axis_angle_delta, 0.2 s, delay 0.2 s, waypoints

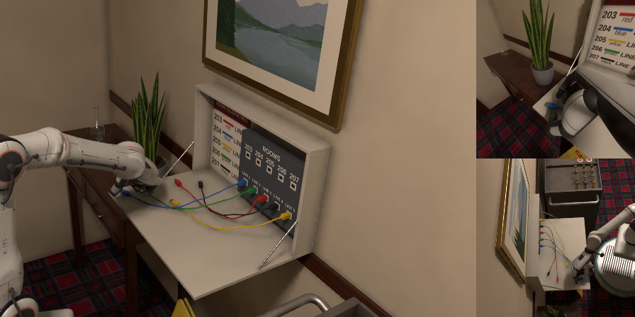R 346 509 37, -36 41 -84, 75 66 0, 22, tips 24 36 155, 24 97 156, 8 62 105, -14 57 94, -30 55 85. Base. Camera 298 -845 821, 27 86 -44, 96 -26 7

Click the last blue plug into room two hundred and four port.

position: 0.4 0.7 -1.9; rotation: -0.68 -0.01 0.73 0.1; gripper: 1.3; thumb: 0.1 0.4 0.0; index: 0.1 -0.8 0.0; middle: 0.0 0.0 0.0; ring: 0.0 0.0 -0.1; little: 0.0 0.0 0.0
base: 0.0 0.0 0.0
